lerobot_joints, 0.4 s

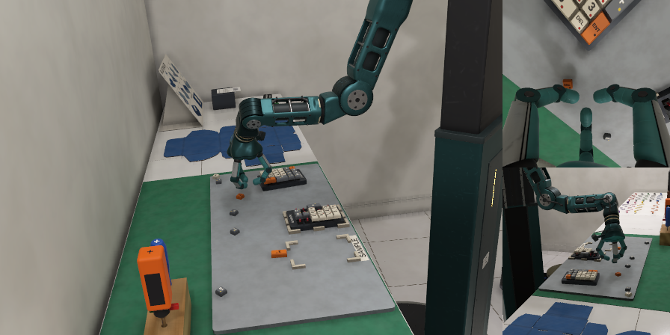R joints -48 16 79 -37 -81 -109, 406 263 59, -1 0 -100, -93 37 1, 25, tips 0 -21 136, 18 10 137, -18 10 136. Torso joints 791. Base. Camera -482 1188 663, 63 -67 -39, -75 -65 -9
{"j1.pos": -47.8, "j2.pos": 15.6, "j3.pos": 79.0, "j4.pos": -37.3, "j5.pos": -80.6, "j6.pos": -109.0, "grip.pos": 17, "thumb_x.pos": 0.0, "thumb_y.pos": -20.7, "thumb_z.pos": 136.2, "index_x.pos": 18.0, "index_y.pos": 10.4, "index_z.pos": 136.7, "middle_x.pos": -17.8, "middle_y.pos": 10.3, "middle_z.pos": 136.4, "t1.pos": 791.5, "forward.pos": 0.0, "left.pos": 0.0, "turn_left.pos": 0.0}

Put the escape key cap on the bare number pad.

{"j1.pos": -44.1, "j2.pos": 20.9, "j3.pos": 68.7, "j4.pos": -37.8, "j5.pos": -74.1, "j6.pos": -108.4, "grip.pos": 17, "thumb_x.pos": 0.0, "thumb_y.pos": -20.1, "thumb_z.pos": 137.1, "index_x.pos": 18.4, "index_y.pos": 10.3, "index_z.pos": 136.8, "middle_x.pos": -18.1, "middle_y.pos": 10.1, "middle_z.pos": 136.4, "t1.pos": 791.5, "forward.pos": 0.0, "left.pos": 0.0, "turn_left.pos": 0.0}
